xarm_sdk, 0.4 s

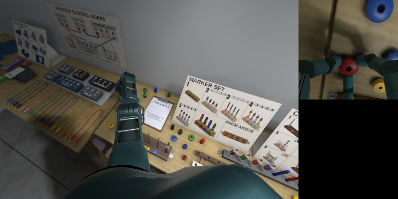R 647 -230 795, 0 0 -100, -98 -21 0, 29, tips 0 -22 152, 20 12 152, -20 11 152. Base. Head -35 52. Camera 92 -43 1506, 50 -35 -79, -57 -82 0
arm.set_servo_cartesian([647.0, -230.1, 795.2, -179.9, 0.2, -77.9])
arm.set_gripper_position(166)
arm.move_thumb(0.0, -22.0, 151.9)
arm.move_index(20.0, 11.6, 152.1)
arm.move_middle(-19.9, 11.5, 152.0)
base.move(0.0, 0.0, 0.0)
head.move(-34.9, 52.0)

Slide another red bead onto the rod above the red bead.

arm.set_servo_cartesian([647.0, -228.8, 812.5, -179.8, 0.2, -77.9])
arm.set_gripper_position(74)
arm.move_thumb(0.0, -13.4, 148.1)
arm.move_index(8.3, 4.7, 146.3)
arm.move_middle(-8.1, 4.6, 146.2)
head.move(-34.8, 52.0)
